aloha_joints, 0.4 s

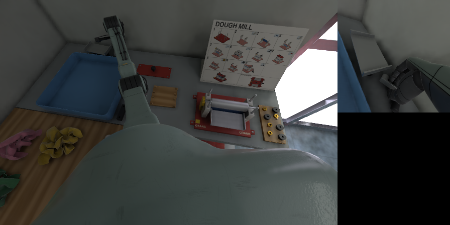R joints 0 58 50 -1 -71 2, 904 22 822, 0 0 -100, 100 -3 0, 21, tips 20 36 148, 31 76 150, 8 76 150, -13 49 79. Torso joints 450. Base. Camera 89 -22 1410, 43 -15 -89, -34 -94 0
[-0.008, 1.010, 0.880, -0.020, -1.243, 0.037, 0.18, 0.020, 0.036, 0.148, 0.031, 0.076, 0.150, 0.008, 0.076, 0.150, -0.013, 0.049, 0.079, 0.450, 0.000, 0.000, 0.000]

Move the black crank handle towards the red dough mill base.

[-0.008, 1.010, 0.880, -0.020, -1.243, 0.036, 0.09, 0.020, 0.040, 0.148, 0.031, 0.069, 0.150, 0.008, 0.069, 0.150, -0.013, 0.049, 0.080, 0.450, 0.000, 0.000, 0.000]
